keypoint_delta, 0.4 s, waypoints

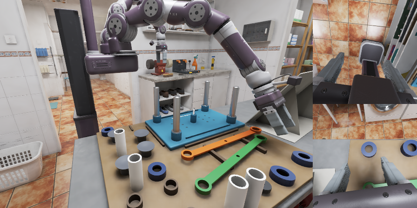R 420 239 432, 35 81 -46, -80 0 -61, 72. L 38 55 1195, 0 100 0, 43 0 -90, 94. Base. Camera 1192, -1 32 95, 100 2 0

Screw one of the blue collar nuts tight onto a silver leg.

R513546448522479496532480484 L500500500 B500500500
